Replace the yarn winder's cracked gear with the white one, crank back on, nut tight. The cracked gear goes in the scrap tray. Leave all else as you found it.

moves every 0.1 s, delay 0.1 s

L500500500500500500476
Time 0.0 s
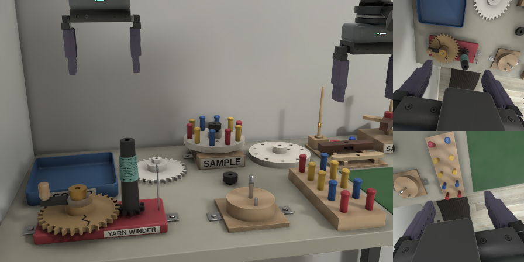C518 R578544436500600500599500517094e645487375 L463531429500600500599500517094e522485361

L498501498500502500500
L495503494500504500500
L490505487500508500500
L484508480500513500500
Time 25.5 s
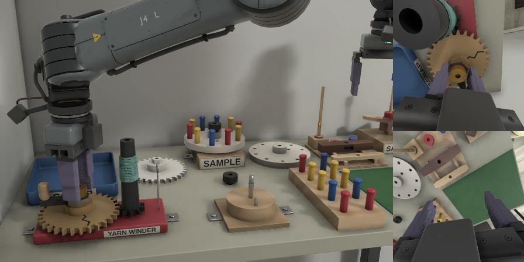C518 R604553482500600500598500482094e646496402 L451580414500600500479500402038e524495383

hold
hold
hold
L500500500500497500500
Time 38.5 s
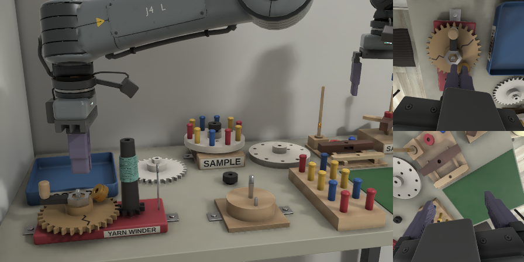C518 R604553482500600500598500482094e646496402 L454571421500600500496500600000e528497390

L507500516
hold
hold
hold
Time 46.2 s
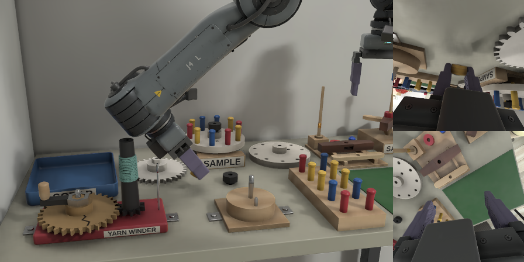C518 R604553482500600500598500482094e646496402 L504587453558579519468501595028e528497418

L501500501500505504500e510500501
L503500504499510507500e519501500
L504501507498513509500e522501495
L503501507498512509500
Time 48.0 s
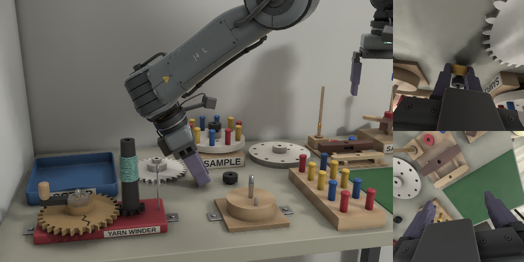C518 R604553482500600500598500482094e646496402 L506593456545589504492500600035e533498410

hold
hold
L500495500500500501500
L499489500500500503500
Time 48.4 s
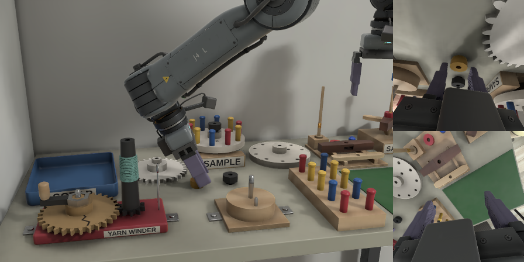C518 R604553482500600500598500482094e646496402 L506593456545589504492500600041e533498410

L498484500499500506500
L497482499499500508500
L497488499499500513500
L496496500498500518500
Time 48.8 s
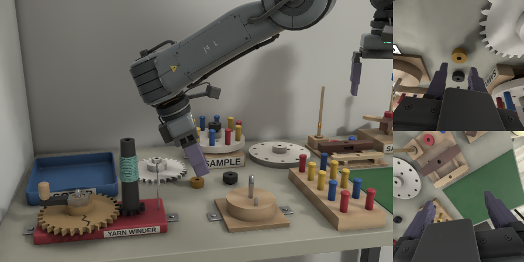C518 R604553482500600500598500482094e646496402 L505586456538593503492500600041e540498408

L498500500498500520500
L499500501499500520500
L500500500499500516500
L500501499500500510500
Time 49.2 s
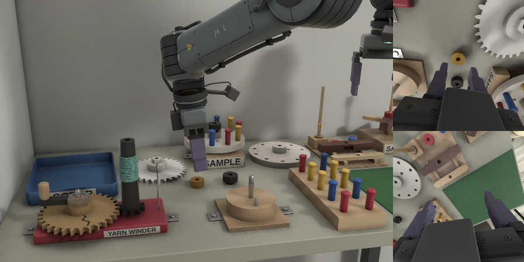C518 R604553482500600500598500482094e646496402 L504585457509600500492500600041e537496386

L500501499
hold
L500500500500500500500
hold
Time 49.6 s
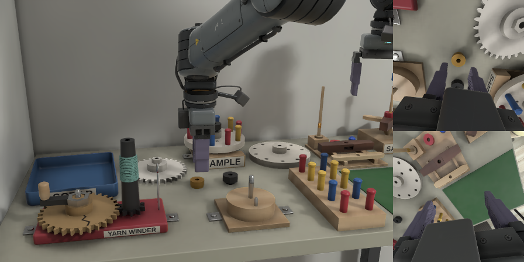C518 R604553482500600500598500482094e646496402 L504585456500600500492500600041e532494379

L499498500
L499492500
L498485500
L492476496500498500500
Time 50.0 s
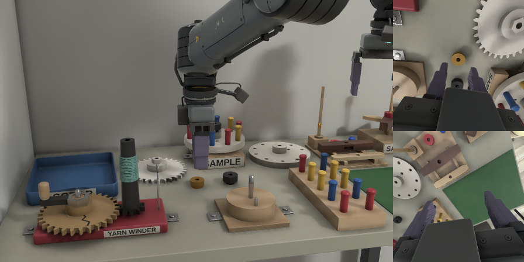C518 R604553482500600500598500482094e646496402 L504583456500600500492500600041e532494379

L482471491500495500505
L469479485500491500500
L459489480499489500500
L455496477499488500500
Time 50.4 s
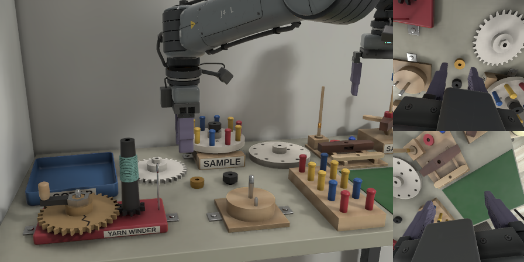C518 R604553482500600500598500482094e646496402 L493573451500600500482500598041e541495381

L454499476500487500500e495505518
L453500476500487500500e488505517
L452500477499487501500
L453500477499487501500
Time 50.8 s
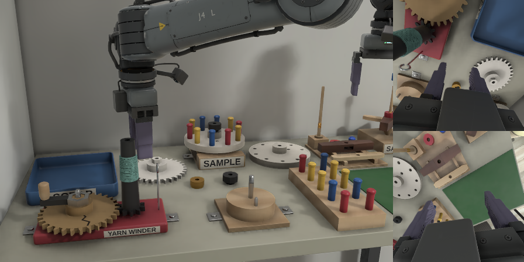C518 R604553482500600500598500482094e646496402 L472572440500600500463500593046e541497390

L455499473500487500500
L463499466500487500500
L473500460500487501500
L485503460500488501500
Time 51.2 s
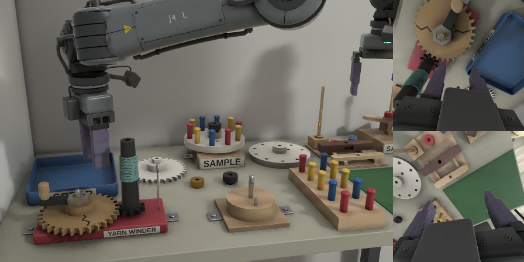C518 R604553482500600500598500482094e646496402 L454572427500600500445500583046e533498396

L494507466499491500500
L498517479499495500500
L499526491
L500524497e490497485
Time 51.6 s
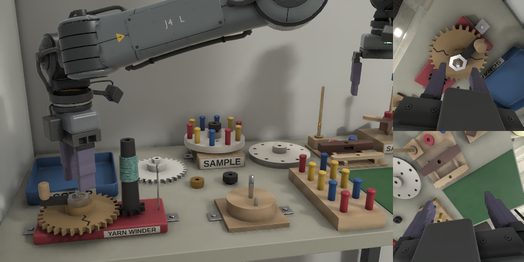C518 R604553482500600500598500482094e646496402 L451578415500600500435500576046e531497393

L500516499e492498490
L500507500
hold
hold
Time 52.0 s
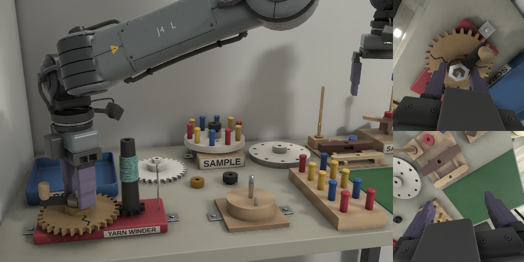C518 R604553482500600500598500482094e646496402 L451584414500600500436500577046e528497389

L500500500500500500460
L500500500500499500460
L500500500500500500460
hold
L500500500500500500463
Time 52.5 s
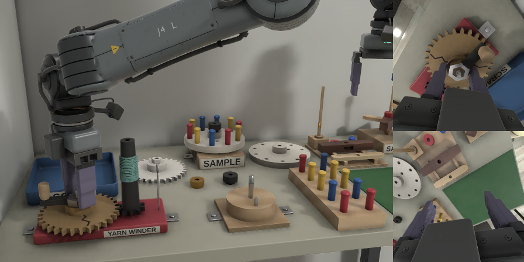C518 R604553482500600500598500482094e646496402 L451584414500600500435500576037e528497389

hold
hold
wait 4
L500493500
L500485500
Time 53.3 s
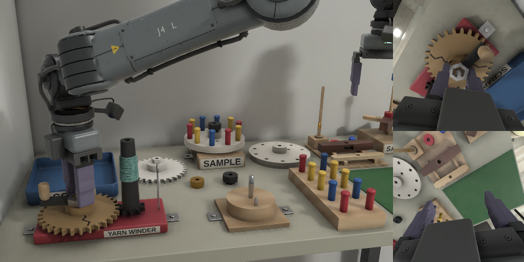C518 R604553482500600500598500482094e646496402 L451584414500600500435500576033e528497389

L500478502
L500475507
L499482520
L499493534
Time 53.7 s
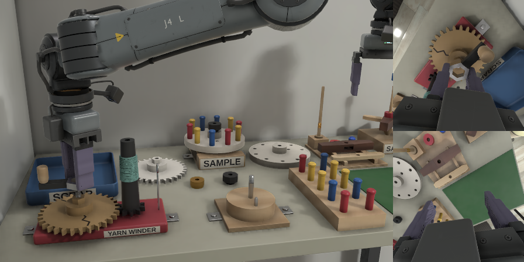C518 R604553482500600500598500482094e646496402 L451575416500600500435500576033e532498393

L499498544
L503500546
L516500540
L529500531
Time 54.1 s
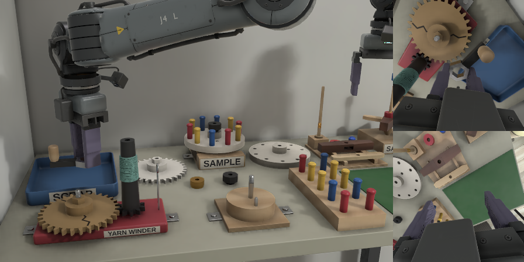C518 R604553482500600500598500482094e646496402 L452573433500600499435500576033e529498398

L541501520
L548501512e528498483
L548505508e523496478
L542512508
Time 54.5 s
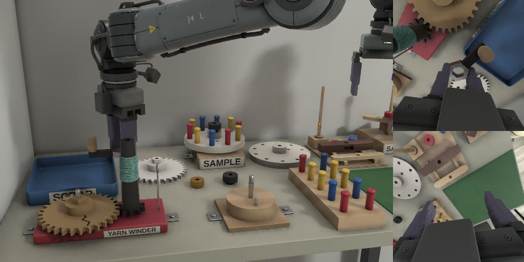C518 R604553482500600500598500482094e646496402 L469573444500600500435500576033e539498394

L530525506
L518536503
L507540501
L502537501
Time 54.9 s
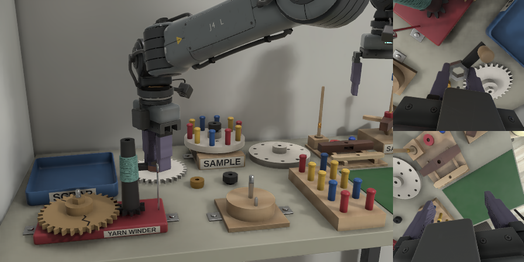C518 R604553482500600500598500482094e646496402 L483584446500600499435500576033e539496386

L499526500
L499514499
L500506499
hold
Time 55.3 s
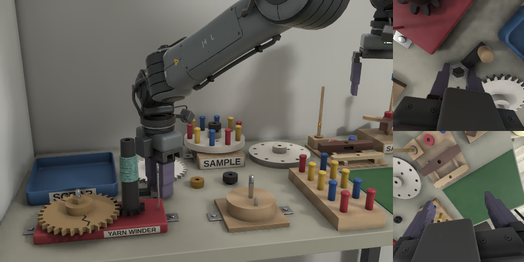C518 R604553482500600500598500482094e646496402 L483596446500600500435500576033e534497387

hold
L500501500500500500512
hold
hold
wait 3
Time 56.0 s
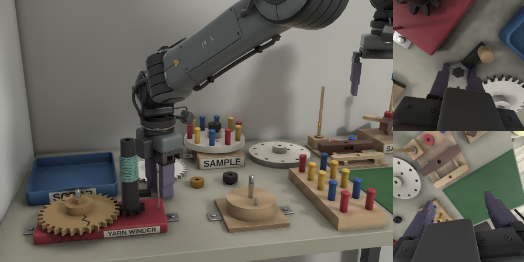C518 R604553482500600500598500482094e646496402 L483596446500600500435500576041e534497387

L500495500
L500488500
L499477500
L499463500e515498495
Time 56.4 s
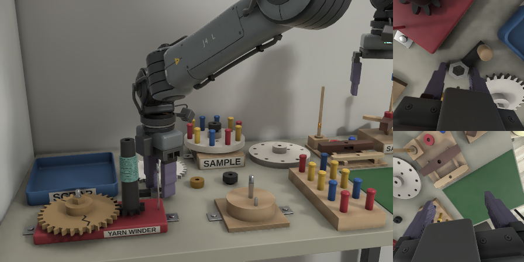C518 R604553482500600500598500482094e646496402 L483594446500600500435500576045e535496387

L493460497500499500514e516499500
L483468492500496500500e512501509
L471480486500494500500
L459491481500493500500
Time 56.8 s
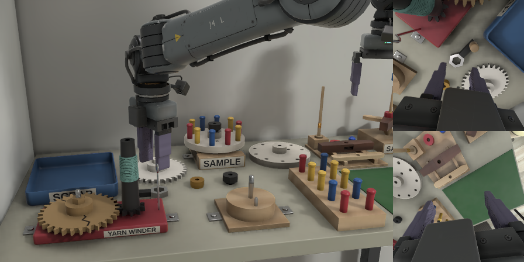C518 R604553482500600500598500482094e646496402 L479578444500600500433500575047e542496387

L454498477500491499500
L454500475500490500500
L461500468499490500500
L472500458499490500500
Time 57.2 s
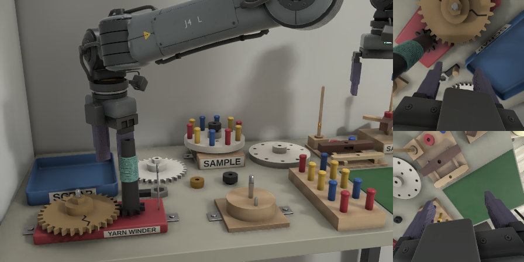C518 R604553482500600500598500482094e646496402 L460576435500600501424500565059e536498395

L483501456500492500500
L492503462500494501500e498499492
L496511475500496501500
L498523488
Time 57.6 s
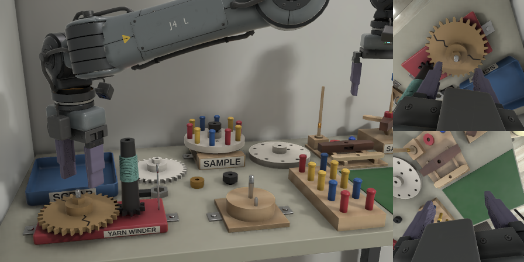C518 R604553482500600500598500482094e646496402 L451577417500600500417500555059e533498395

L500526497500499500500
L500520499
L500512500
hold
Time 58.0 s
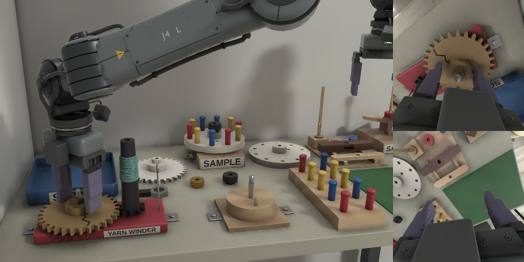C518 R604553482500600500598500482094e646496402 L451586414500600500415500553059e529497391

hold
L500500500500500500460
L500500500499500500460
L500500500500500500460
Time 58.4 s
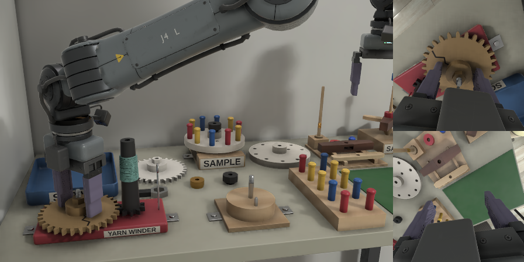C518 R604553482500600500598500482094e646496402 L451588414500600500415500553059e529497391

hold
L500500501500500500460
L501500500499500500460
L501500500500500500490
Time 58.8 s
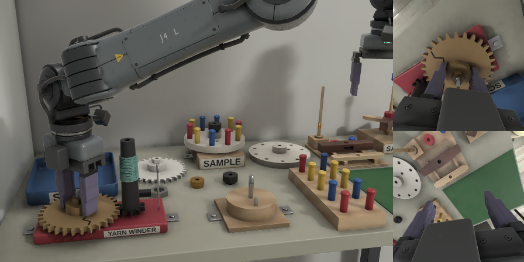C518 R604553482500600500598500482094e646496402 L451588414500600500415500553044e528497391

L501500500500500500490
L501500500500500500490
hold
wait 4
L501492500
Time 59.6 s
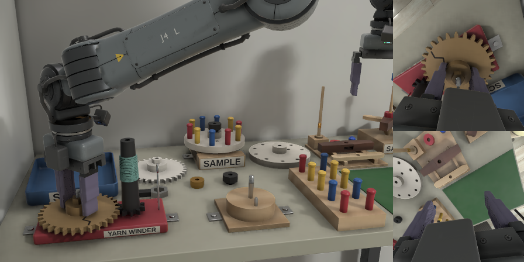C518 R604553482500600500598500482094e646496402 L451587414499600500415500553044e529497391

L501484500
L501476501
L500470501
L498471504500501499500
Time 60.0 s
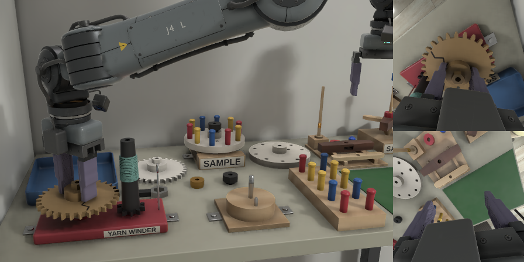C518 R604553482500600500598500482094e646496402 L451579414500600500415500553044e531497392

L495476509500503499500
L487486522500507500500
L482495534500511500500
L481499544500513500500e469497505
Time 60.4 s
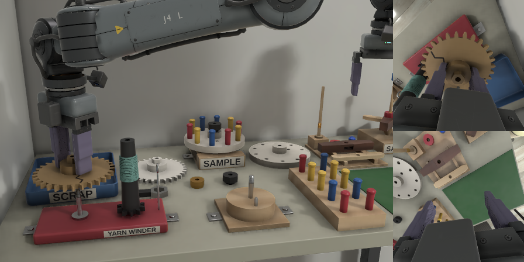C518 R604553482500600500598500482094e646496402 L447571421500600500420500560044e531498399

L483499550500514500500e467496508
L485499551500515500500
L486500551501515500500
L487504547501513500500
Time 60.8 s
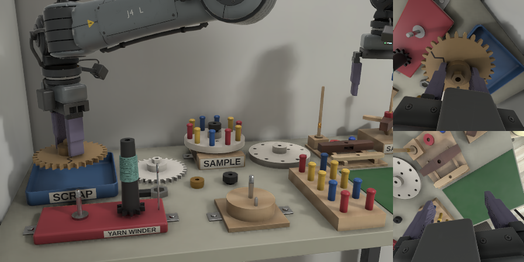C518 R604553482500600500598500482094e646496402 L440571443501600499435501576044e517496403

L488510541501511501500
L492524528500508501500
L497537515500504500500
L500540504
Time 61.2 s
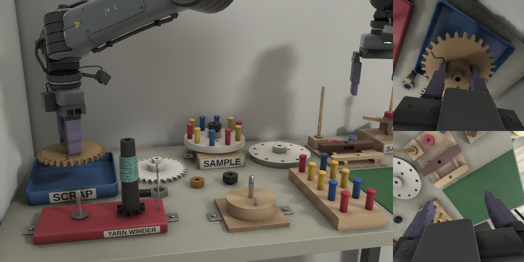C518 R604553482500600500598500482094e646496402 L436579458500600499447501585044e503492410

L500535500
L500524500
L500512500
L500505500
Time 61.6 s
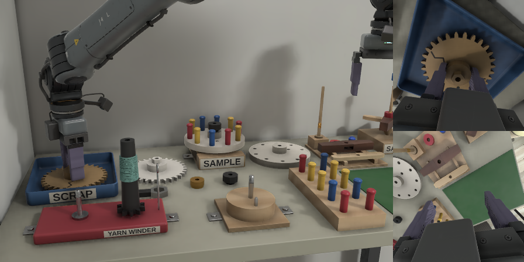C518 R604553482500600500598500482094e646496402 L435592459500600500447500585044e496489415

hold
hold
L501501499500500500512
hold
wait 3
